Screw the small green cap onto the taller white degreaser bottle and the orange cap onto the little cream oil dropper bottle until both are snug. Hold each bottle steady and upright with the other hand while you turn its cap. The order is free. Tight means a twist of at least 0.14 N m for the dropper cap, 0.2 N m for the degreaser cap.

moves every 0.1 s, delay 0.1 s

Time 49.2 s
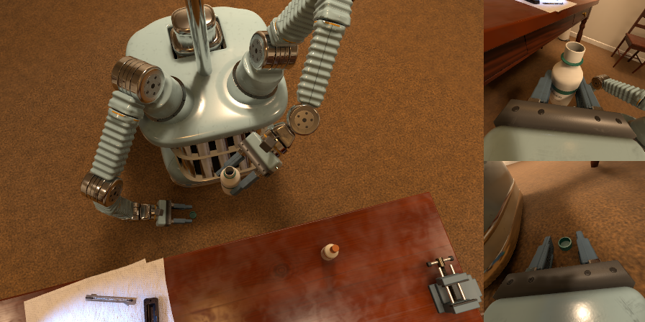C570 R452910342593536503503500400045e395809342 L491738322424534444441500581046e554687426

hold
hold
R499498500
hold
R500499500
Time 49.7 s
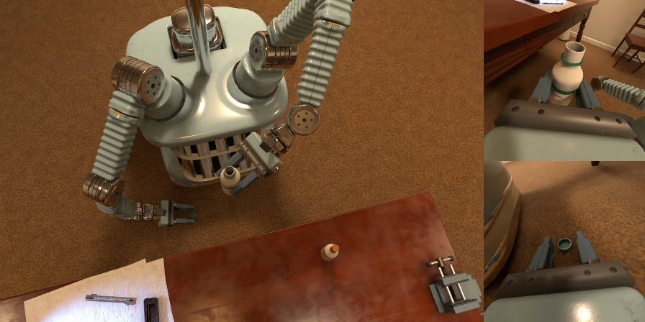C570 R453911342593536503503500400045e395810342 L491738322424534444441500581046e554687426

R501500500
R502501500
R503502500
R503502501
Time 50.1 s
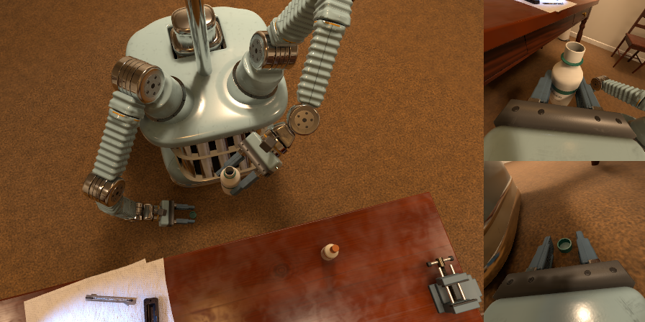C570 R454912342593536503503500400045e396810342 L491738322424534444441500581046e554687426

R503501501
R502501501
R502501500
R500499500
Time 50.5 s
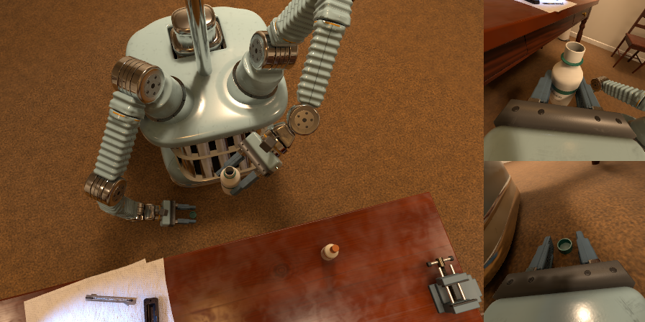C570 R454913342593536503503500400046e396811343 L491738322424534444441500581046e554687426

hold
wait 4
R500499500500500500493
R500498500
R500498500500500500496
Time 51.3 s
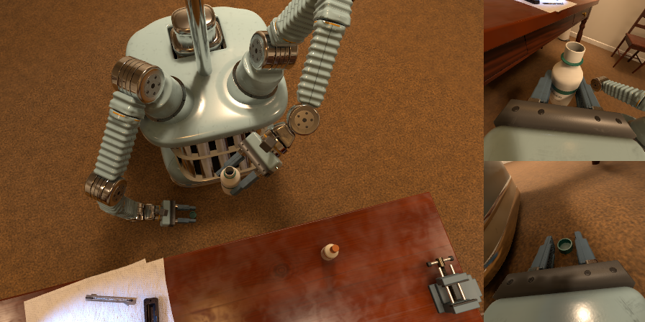C570 R454913343593536503503500400039e396811343 L491738322424534444441500581046e554687426

R500498500
R500498500500500500493
hold
R500499500499500500493
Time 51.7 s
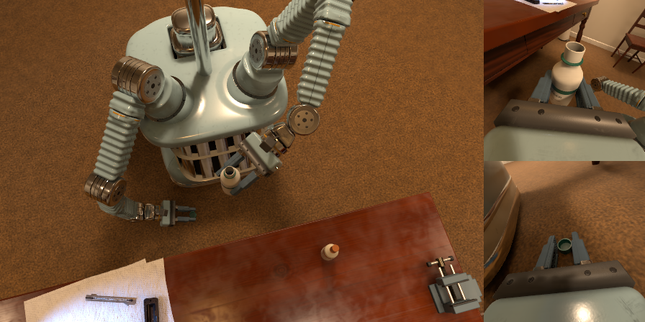C570 R454912342593536503503500400030e396811342 L491738322424534444441500581046e554687426

R500499500
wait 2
R500497500500500500493 L500497501
R500491500500500500504e500493500 L500491501e500493499
R500483500e500484500 L500482501e500484499
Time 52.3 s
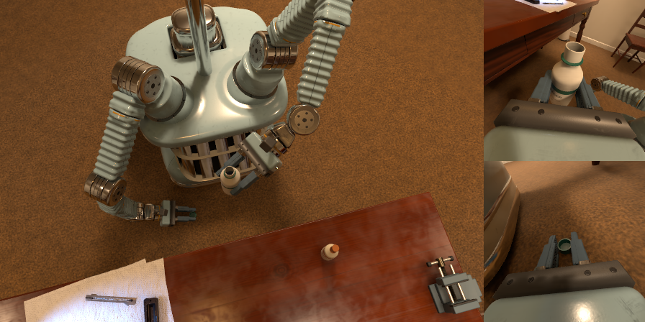C570 R454912342593536503503499400027e396811343 L491738322424534444441500581046e554687426

R500475500e500477499 L500474501e500478500
R500472500e499474498 L500472501e500478501
R500473500e499474498 L501473501e500478501
R500476500e500478500 L501476501e500479499
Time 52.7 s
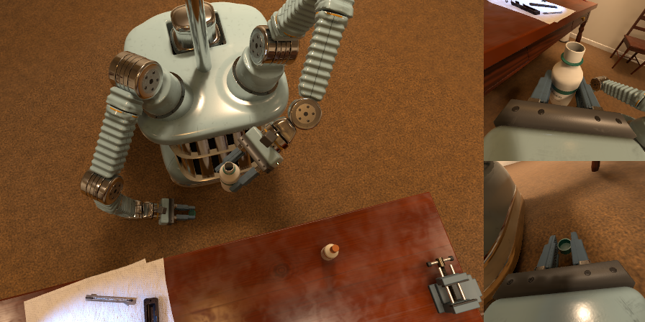C570 R454902342593536503503499400027e396800342 L491728322424534445441500581046e554677427

R500477501e500480501 L501477500e500478499
R500478500e500480501 L500477501e500478498
R500482500e502483503 L500481501e501478497
R501489500e503491503 L501490501e501485496
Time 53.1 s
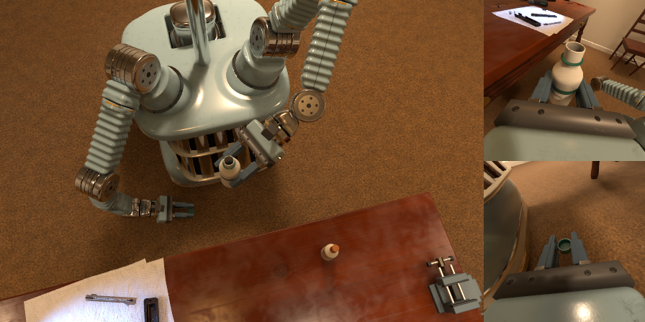C570 R454895342593536503503499400027e395793342 L491720322424534445441500581046e554670427

R500496500 L500496501
hold
hold
hold
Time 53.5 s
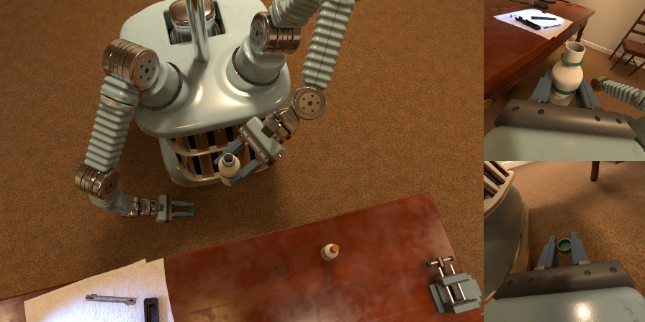C570 R454892342593536503503500400027e396791343 L491718322424534444441500581046e554666426

hold
R501492499
R501484497499500500500
R502469493497499499500
R503457490496498498500
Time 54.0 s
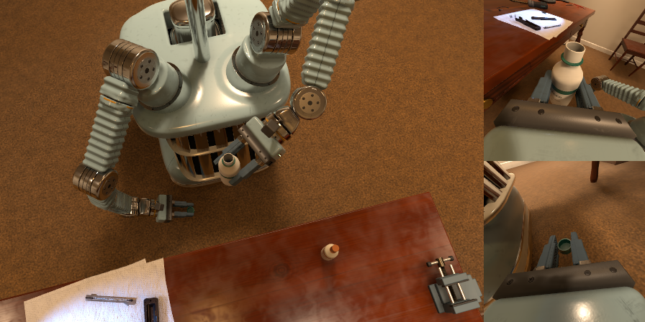C570 R455890342593536503503499400027e395789341 L491718322424534444441500581046e554666426

R504445487492496497500
R504437487488495496500
R506431487482493494500e492444487
R506431488478491493500
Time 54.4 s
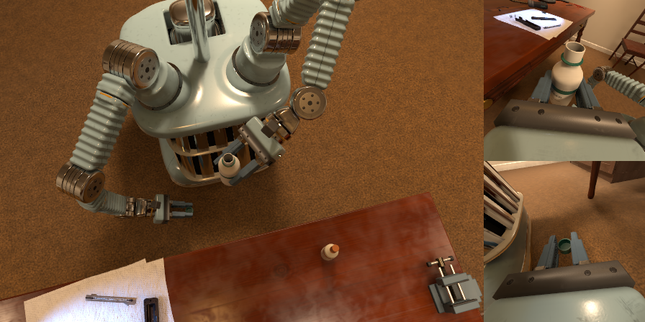C570 R456870337594534503507488401027e391770335 L491718322424534445441500581046e554666426

R508430488472490491500
R508431489468489490500
R508431489464489488500
R508431490461490488500
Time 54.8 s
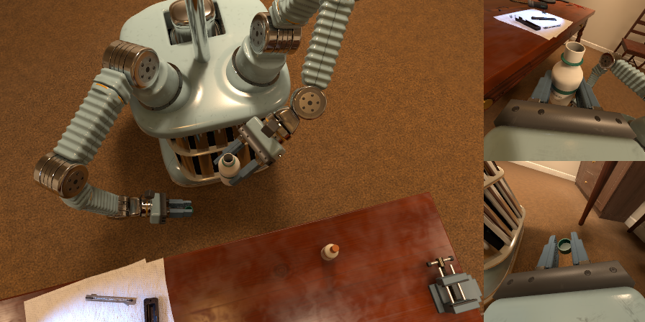C570 R459839332597524505517447417027e386745334 L491718322424534445441500581046e554667426

R508430490459491487500
R508429490459492486500
R508429490459493486500e491463513
R507430490459495486500e493465514
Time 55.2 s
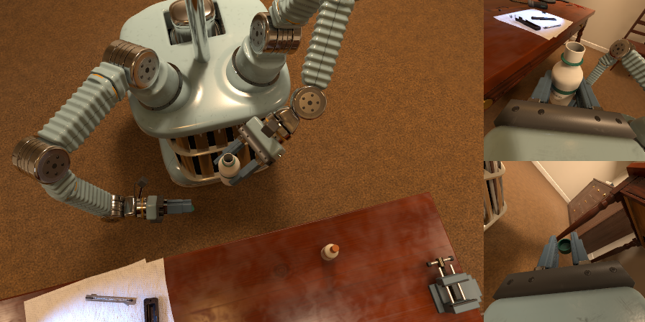C570 R462815328599512507514412454027e382732338 L491718322424534445441500581046e554667426

R508429490458497486500
R507430490459498486500
R507429490459500485500
R507430490459501485500
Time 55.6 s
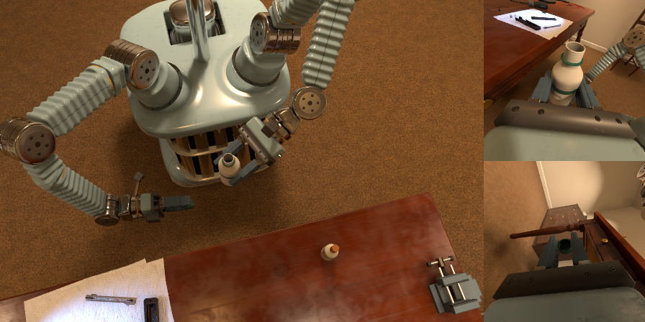C570 R465788324600498509498401510027e379718345 L491718322424534445441500581046e554667426

R508430491460503485500
R508429491461504486500
R508430493465505486500
R508429494467505487500
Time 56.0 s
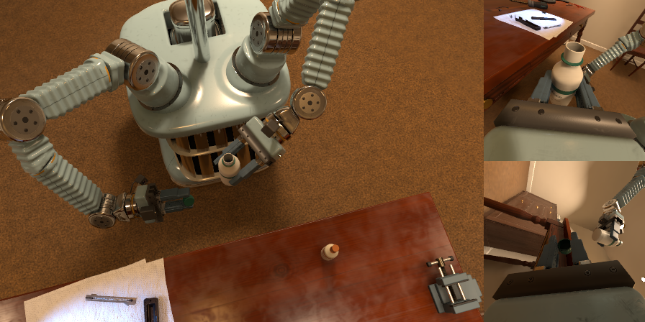C570 R468760320598485511481423560027e378707352 L491718322424534445441500581046e554667426

R509430496471506488500
R509429497474506489500
R510429499477506490500
R510431500480505491500
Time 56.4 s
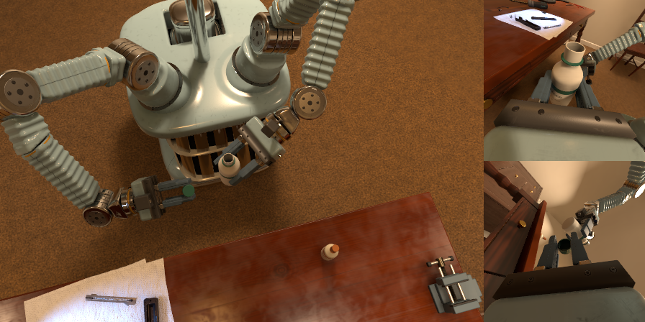C570 R472732319596475513477457587027e380695360 L491718322424534445441500581046e554667426

R511431502482505492500
R511430503484505493500
R512431504485505493500
R515436504486505493500
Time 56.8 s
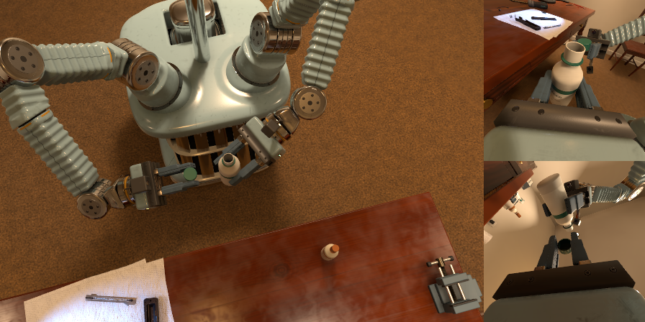C570 R477705319594469514480483597027e385683370 L491718322424534445441500581046e554667426

R526455507489504494500
R536477509494502496500
R536496509498501498500
R530505507
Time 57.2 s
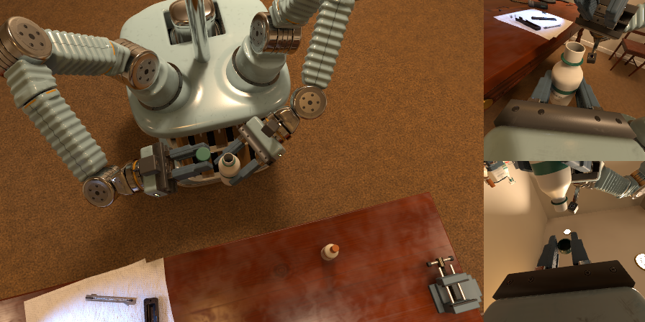C570 R489688322592464515484500599027e391678373 L491718322424534444441500581046e554667426

R521508506
R514508504
R507504502
hold
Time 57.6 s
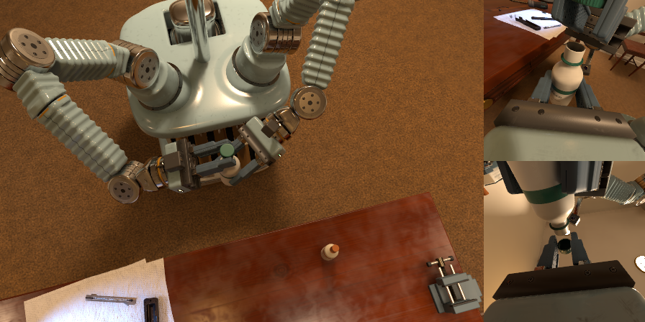C570 R496691324592464514485500599027e392680369 L491718322424534444441500581046e554667426

hold
hold
R498504501
R496509502
R496512501
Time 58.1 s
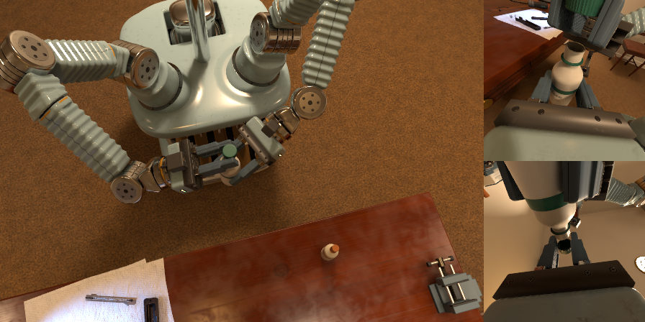C570 R497692324592464514485500599027e392680368 L491718322424534444441500581046e554667426

R498511501499500499500
R500507501
hold
hold
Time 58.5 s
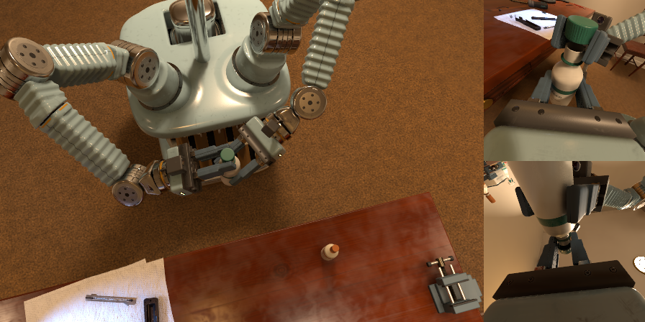C570 R496697324592463514485501599027e391682366 L491718322424534444441500581046e554667426

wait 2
R500499501
R500500501501500500500
R500501501
R500501501
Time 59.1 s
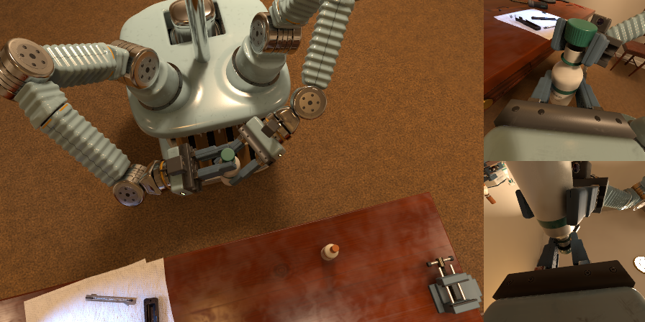C570 R496697325592463514485500599027e391682366 L491718322424534444441500581046e554667426

R500501501
R500501501
R500501501
R500501501
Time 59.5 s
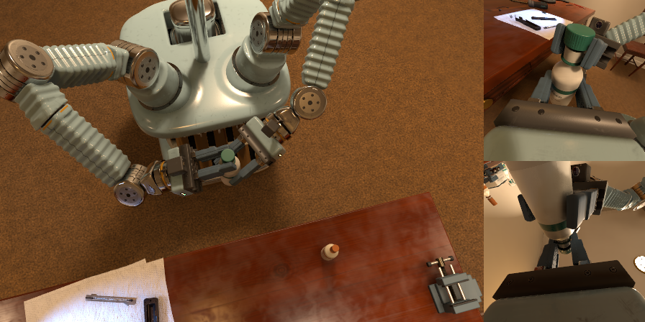C570 R496698325592463514485500599027e391683365 L491718322424534444441500581046e554667426

R500501501
R500502501
R500503501
R500504501
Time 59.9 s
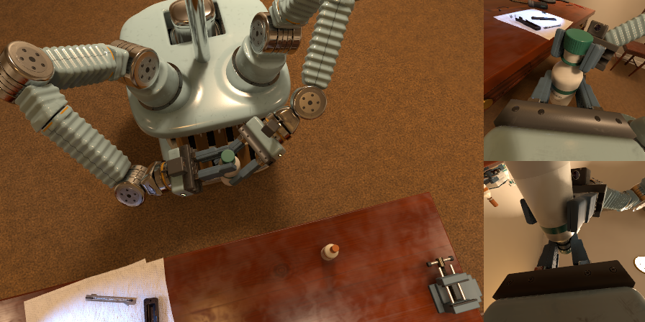C570 R496700325592463514485500599027e390684365 L491718322424534444441500581046e554667426

R500504501
R500504501
R500498501 L500498501
hold
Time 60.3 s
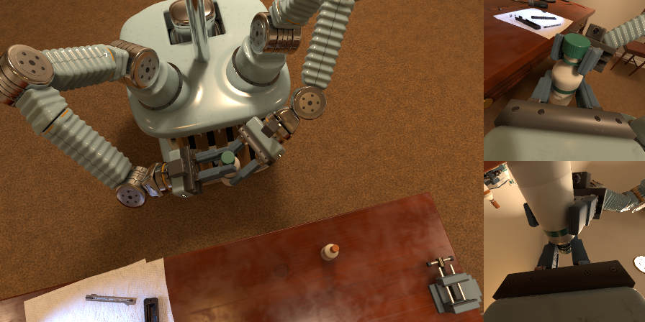C570 R496701324592462514485500599027e390684364 L491718322424535445441500581046e554667426

hold
hold
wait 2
R500499501500500500512
hold
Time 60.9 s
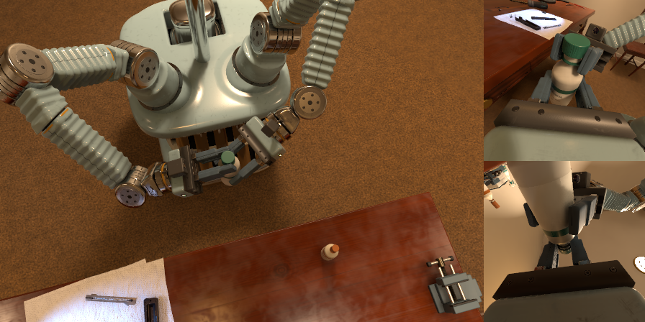C570 R496701325592463514485500599035e390684364 L491718322424534444441500581046e554666426

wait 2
R500498501
R495495500
R489491499499500500500
R478485498499500501500
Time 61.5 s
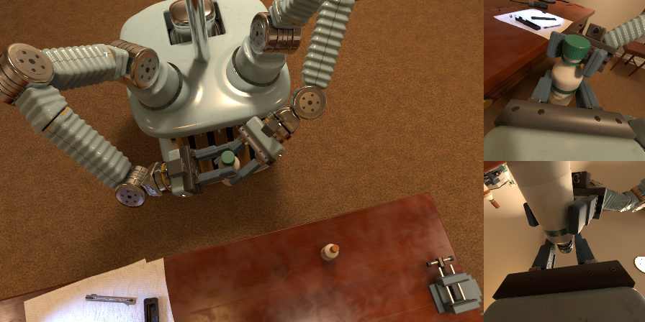C570 R495700324592463514485499599039e390684365 L491718322424534444441500581046e554667426

R471480496497501503500
R479483498486503512500
R494489500474505523500
R506495503465503531500
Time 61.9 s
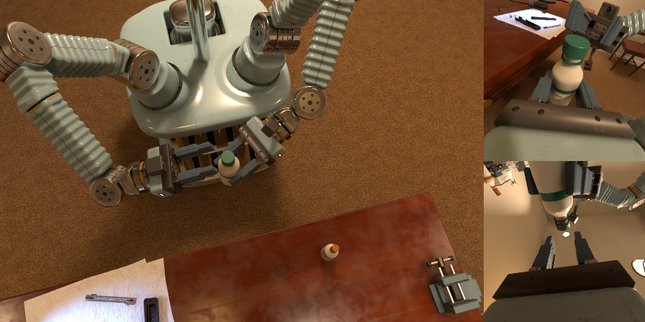C570 R486694323596475515487511599039e392675379 L491718322424534445441500581046e554667426

R510498503461501534500
R511500502460496534500
R510499502461491534500
R508499502463486536500
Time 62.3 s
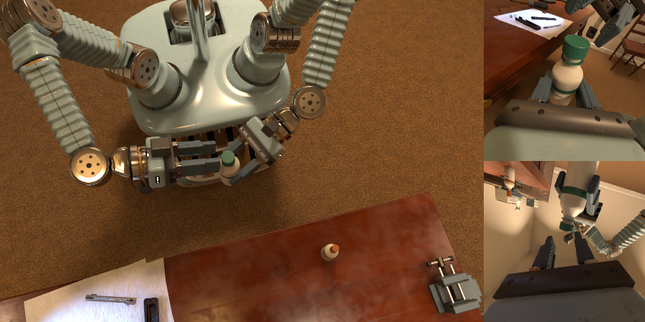C570 R489694324596523516475547585039e397670386 L491718322424534444441500581046e554667426

R506498502465483536500
R505498501467479536500
R504498500471476536500
R503497500475473537500
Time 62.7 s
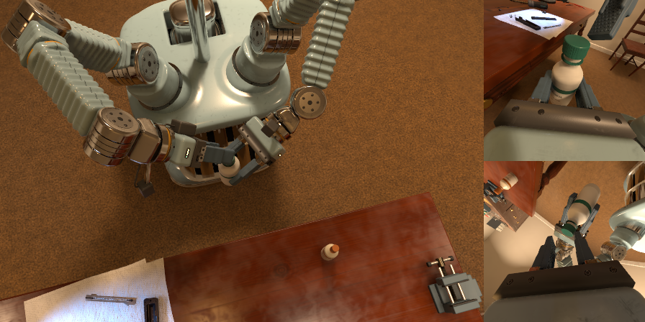C570 R492693324564577510427556539039e407672374 L491718322424534444441500581046e554667426

R503496500479470538500
R502498501484471536500
R502503502490474532500e563509488
R500511502494483521500
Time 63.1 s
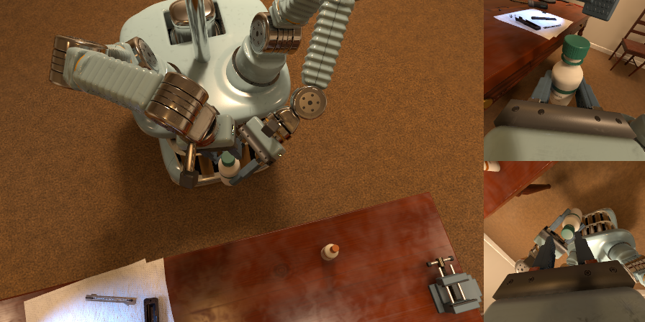C570 R494692324522598503402522498039e426675364 L491718322424534444441500581046e554666426

R499518502498491511500
R497520500
R498517500500499501496
R499509501
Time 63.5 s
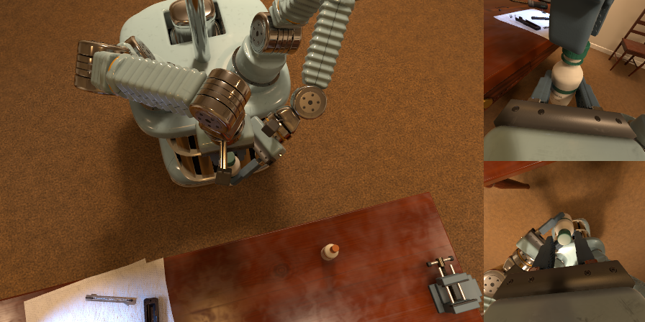C570 R494699324502600500402502482039e432676363 L491718322424534444441500581046e554666426

hold
hold
R500499501500500500495
hold
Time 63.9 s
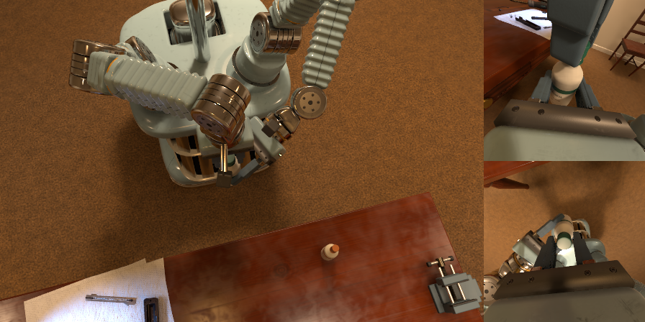C570 R494700324502600500402502481035e431675363 L491718322424534444441500581046e554666426

R500499501500500500495
hold
R499499501500500500495
hold
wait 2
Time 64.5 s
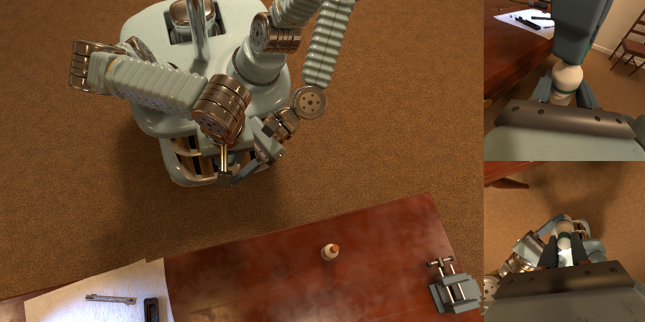C570 R494701324502600500402502481027e431675363 L491718322424534445441500581046e554666426

R499498500500515500500
R499499500501532500500
R500499501501548500500
R500499501501555500500
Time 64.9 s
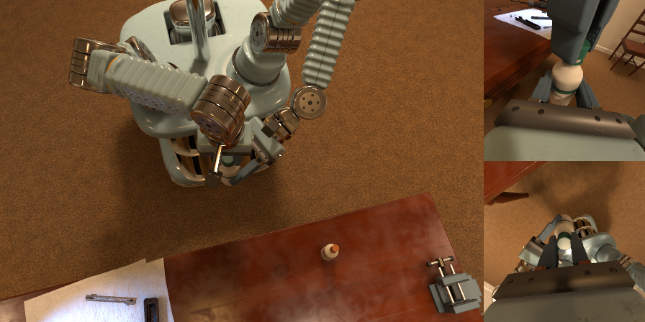C570 R494701324502600500401502510027e432675364 L491718322424534445441500581046e554666426

R500498501501558500500
R499499501501560500500
R499499501501561500500
R500499501501559500500
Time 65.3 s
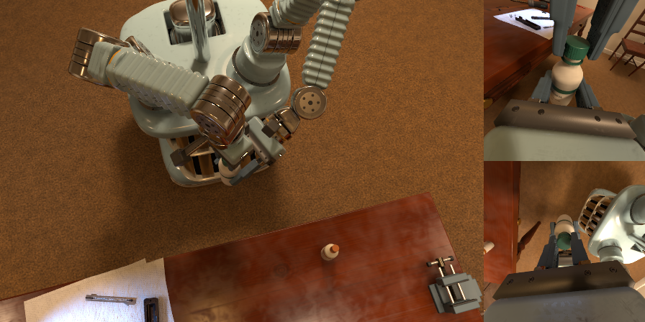C570 R494701324502600500448501585027e433673367 L491718322424534445441500581046e554666426

R500499501501560500500
R500499501501560500500
R499499501501560500500
R500499500501559500500
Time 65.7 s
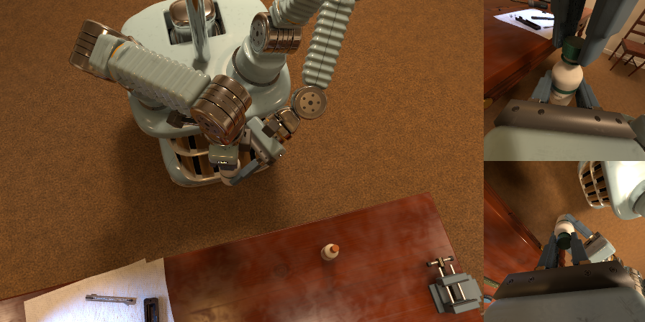C570 R494701324502600500518500598027e434672369 L491718322424534445441500581046e554666426

R500499500501560500500
R500499500500559500500
R499499500500560500500
R499499500501560500500
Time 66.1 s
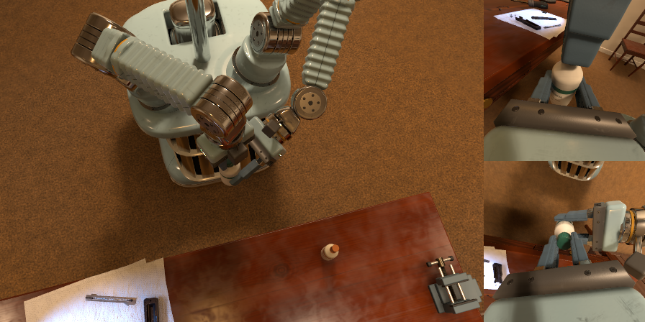C570 R494701324501600500585499552027e435671372 L491718322424534445441500581046e554667426

R499499500501560500500
R500499500500560500500
R499499501500558500500
R499499500500556500500
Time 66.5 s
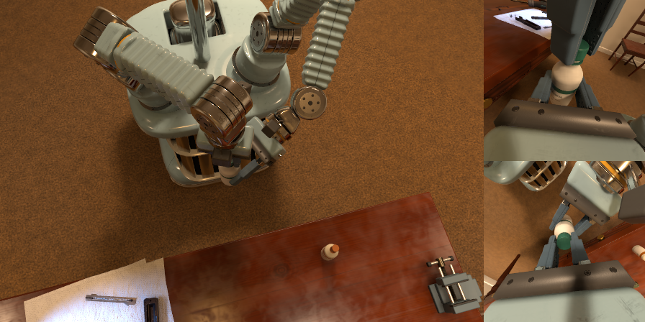C570 R494701324501600500596499472027e437670374 L491718322424534445441500581046e554667426

R499499500500552500500
R500499500500548500500
R499499500500544500500
R499499500500539500500
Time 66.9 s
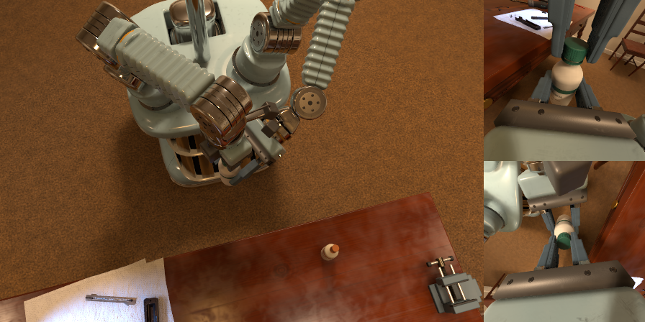C570 R494701324502600500548500412027e438669376 L491718322424534445441500581046e554667426

R499498500500534500500
R499498501500529500500
R500499501500525500500
R500499501500520500500
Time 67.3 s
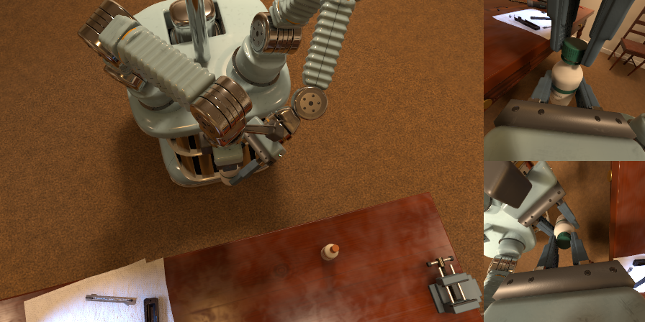C570 R494701324501600500509500400027e439668378 L491718322424534445442500581046e554667426

R500499501500512500500
hold
hold
R500498500500501500517
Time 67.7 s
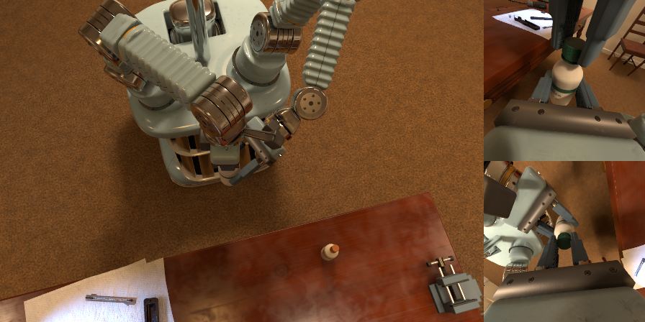C570 R494701324501600500499500400027e439668378 L491718322424534445442500581046e554667426

hold
hold
R499499501
R499498501
R499493501
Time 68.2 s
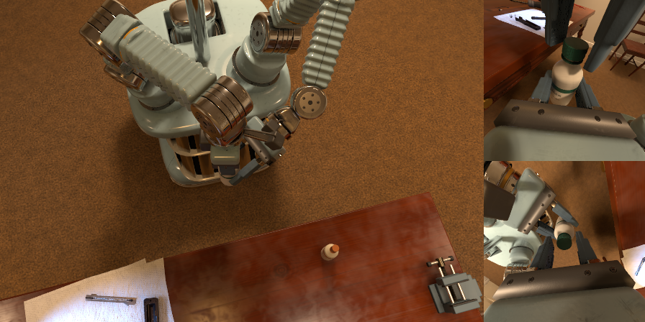C570 R494701324501600500498500400044e440669378 L491718322424534444441500581045e554666426

R498486501
R491478500499500499500
R481473499497500499500 L500498500
R465476497495500498500 L501495495500498500500
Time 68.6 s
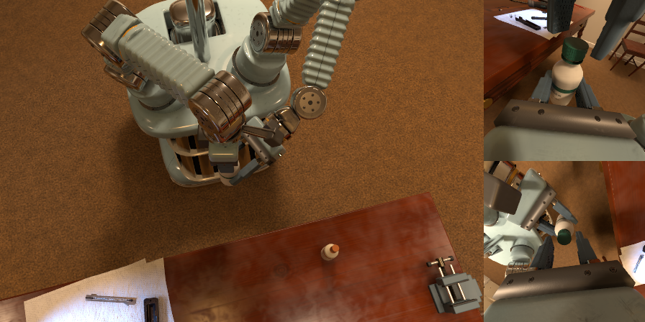C570 R493697324502600500498500400044e440669377 L491718322424534444441500581045e554666426

R452482495493500498519 L504491489500496500500
R446490492490500497500 L507485477500492500500
R449494490486500496537 L512480465500489500500
R458500488484500495500 L516478454500486500500
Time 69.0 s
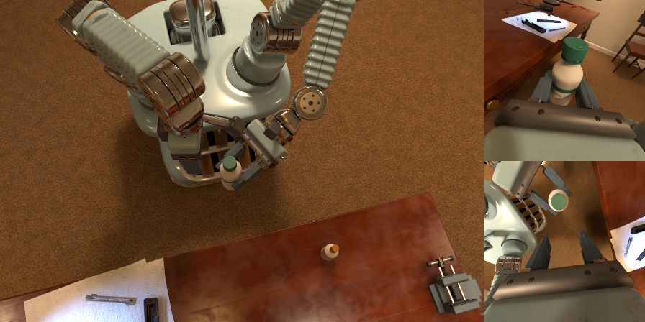C570 R473689321506599488498488401070e421665386 L493714315429534439435500576045e554667423

R468503488485500495517 L519480449499484500500
R480504491489500497500 L521486446499483500500
R488501495493500498500 L522491445499483501500
R495499498496500499500 L522494444499483501500
